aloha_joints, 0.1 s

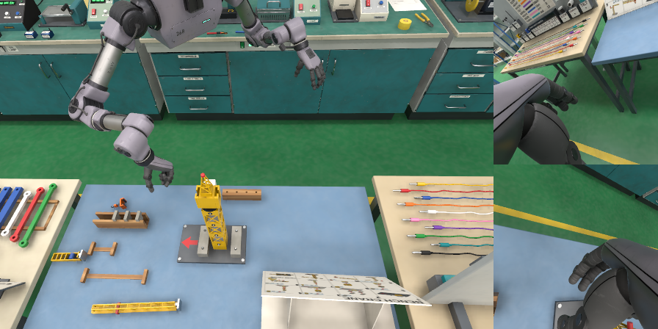R joints 0 51 116 65 -96 -84, 401 -447 935, 25 -37 -89, -18 89 -42, 42, tips 15 18 124, 23 76 126, 5 75 125, -11 40 66, -27 38 59. L joints -11 28 138 19 -86 20, 394 331 968, 0 0 -100, -100 0 0, 96, tips 15 12 123, 26 -105 124, 5 -106 125, -16 -106 122, -40 -102 103. Torso joints 494. Base. Camera 1076 -587 1802, -48 39 -79, 67 74 -4
[-0.187, 0.489, 2.404, 0.326, -1.509, 0.354, 1.00, 0.015, 0.012, 0.123, 0.026, -0.105, 0.124, 0.005, -0.106, 0.125, -0.016, -0.106, 0.122, -0.040, -0.102, 0.103, 0.001, 0.895, 2.019, 1.137, -1.669, -1.461, 0.44, 0.015, 0.018, 0.124, 0.023, 0.076, 0.126, 0.005, 0.075, 0.125, -0.011, 0.040, 0.066, -0.027, 0.038, 0.059, 0.494, 0.000, 0.000, 0.000]

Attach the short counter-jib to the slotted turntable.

[-0.183, 0.479, 2.403, 0.322, -1.515, 0.348, 1.00, 0.015, 0.012, 0.123, 0.026, -0.105, 0.124, 0.005, -0.106, 0.125, -0.016, -0.106, 0.122, -0.040, -0.102, 0.103, 0.004, 0.897, 2.015, 1.139, -1.670, -1.463, 0.44, 0.015, 0.018, 0.124, 0.023, 0.076, 0.126, 0.005, 0.075, 0.125, -0.011, 0.040, 0.066, -0.027, 0.038, 0.059, 0.494, 0.028, -0.025, -0.025]
